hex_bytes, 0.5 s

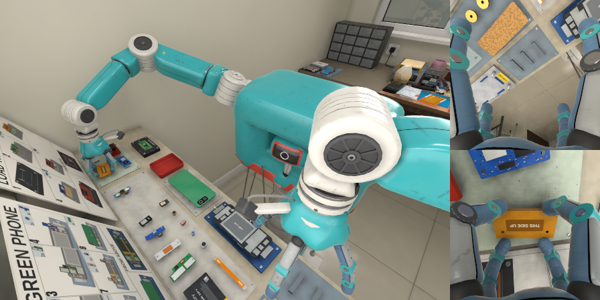R -417 540 576, 0 100 -1, -20 -1 -98, 52, tips 0 -34 123, 33 0 123, 0 32 123, -34 0 123. L 117 327 172, 0 100 0, -75 0 67, 126, tips 0 73 123, 73 0 123, 0 -73 123, -73 0 123. Base. Camera 565, 1 62 79, 100 -2 0

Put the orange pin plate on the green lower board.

7FF7F7790800800800BD78008367FA7B68007E98007D57E884B8007ED800800800800800800000800800800800800800800800800800800800800800800
